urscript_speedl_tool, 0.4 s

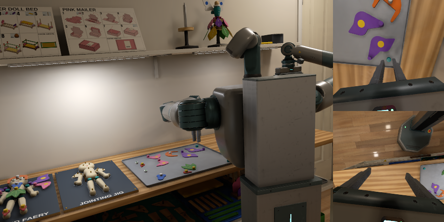R 649 245 1493, 0 100 0, -98 0 -19, 128. L 159 523 1746, 0 100 0, -64 0 77, 29. Base. Camera 1356, -1 18 98, 100 8 0

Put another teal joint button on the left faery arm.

speedl(in_tool([0.000, 0.000, 0.000, 0.00, 0.00, 0.00]), a=5) # right
rq_move(0) # right
speedl(in_tool([-0.001, 0.002, 0.026, 0.00, 0.00, 0.00]), a=5) # left
rq_move(197) # left
set_base([0.000, 0.000, 0.000])
